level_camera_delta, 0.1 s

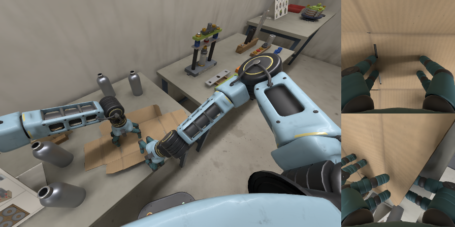R -106 555 201, -54 83 14, 49 44 -75, 28, tips 19 -22 109, 19 22 109, -19 21 108, -19 -23 109. L -206 557 288, 0 100 0, 91 0 42, 88, tips 19 52 131, 19 -52 131, -19 -52 131, -19 50 131. Base. Camera 573, 0 79 62, 100 0 0

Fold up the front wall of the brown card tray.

R507495504512475488501t500501500i500500500m500495497r500500500 L500515498498500502501t500501500i500499500m500507502r500499502 B500500500
